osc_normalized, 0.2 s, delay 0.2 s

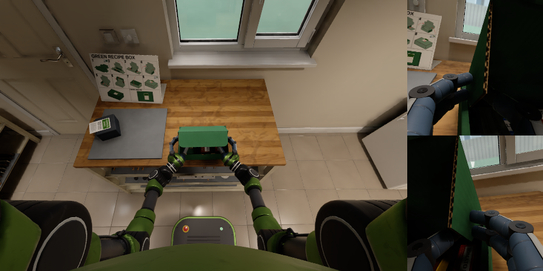R 555 -120 932, 99 14 2, 14 -99 -6, 0, tips 0 -13 144, 12 1 142, -12 1 143. L 551 123 933, 99 -11 3, -11 -99 5, 5, tips 0 9 144, 12 -12 146, -12 -14 145. Base. Head 0 60. Camera 99 -1 1756, 50 0 -87, 0 -100 0

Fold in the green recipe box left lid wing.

[0.000, 0.000, 0.000, 0.000, 0.000, 0.000, 0.99, 0.000, 0.000, 0.000, 0.000, 0.000, 0.000, 0.000, 0.000, 0.000, 0.000, 0.000, 0.000, 0.000, 0.000, 0.000, 0.18, 0.000, 0.021, 0.001, 0.000, -0.020, 0.000, 0.000, -0.009, 0.001, 0.000, 0.000, 0.000, 0.000, 0.000]
